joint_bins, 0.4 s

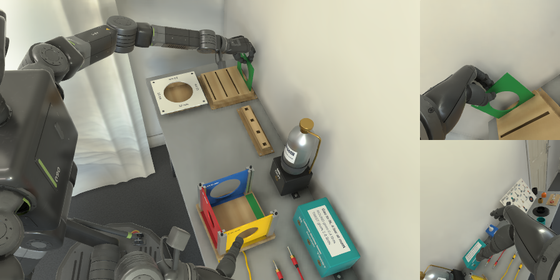R joints 53 72 -35 129 -139 67 -56, 499 -283 471, 67 57 -48, 66 -75 1, 96, tips 15 -12 123, 21 106 124, 4 106 125, -13 107 122, -28 104 102. L joints 49 59 -62 51 44 -14 28, 592 628 137, 33 25 -91, -91 -18 -38, 2, tips 15 -38 125, 23 -55 126, 6 -55 125, -10 -40 65, -21 -39 59. Torso joints 371. Base. Camera 399 -489 1130, 2 59 -80, 100 -4 0

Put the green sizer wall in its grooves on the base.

128 128 128 128 128 128 128 255 128 128 128 128 128 128 128 128 128 128 128 128 128 128 128 145 131 111 129 161 110 103 0 129 124 126 128 129 127 128 130 127 128 128 126 129 128 126 128 128 128 128
